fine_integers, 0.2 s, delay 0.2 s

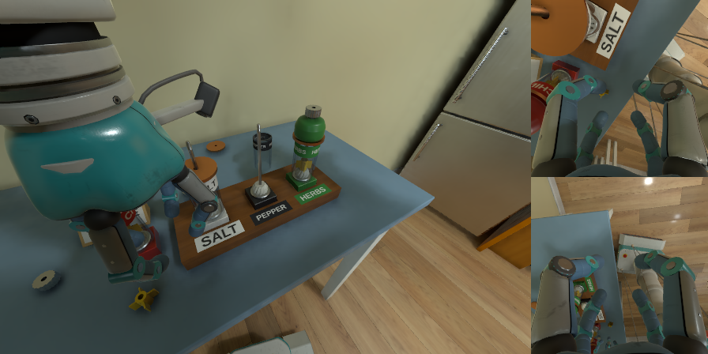R 296 -414 1124, -1 0 -100, -80 59 1, 49, tips 0 -31 123, 32 0 123, 0 31 123, -32 0 123. L 275 60 965, 0 0 -100, -4 -100 0, 44, tips 0 28 123, 28 0 123, 0 -29 123, -28 0 123. Base. Head -13 42. Camera 158 -18 1127, 73 -16 -67, -22 -98 0
29559,-41370,112430,14100,-27957,-109,4939,0,-3130,12284,3152,0,12324,0,3150,12323,-3151,0,12323,27454,6023,96508,31387,-555,14,4357,0,2829,12307,2832,0,12281,0,-2868,12301,-2841,0,12305,0,0,0,-2211,7316

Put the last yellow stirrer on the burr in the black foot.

29543,-41365,112436,14099,-27959,-99,4976,0,-3137,12288,3185,0,12331,0,3184,12331,-3185,0,12331,26521,12333,90114,31139,-3849,-3,4353,0,2806,12303,2843,0,12276,0,-2821,12293,-2781,0,12300,-3,0,-2,-2217,7288
